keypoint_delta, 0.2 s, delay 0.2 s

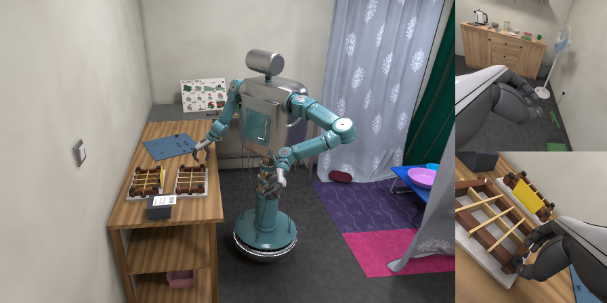R -167 916 1635, 0 100 0, -99 0 -16, 36, tips 15 21 124, 24 72 125, 6 72 125. L 154 799 1109, -76 57 -32, -39 0 92, 13, tips 15 -33 124, 21 -61 125, 4 -61 125. Base. Camera 1020, -1 47 88, 100 1 0

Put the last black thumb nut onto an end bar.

R485502534504499502496499500t500500500i500501500m500501500 L500500500502500496498500504t500500500i500500500m500501500 B500500500
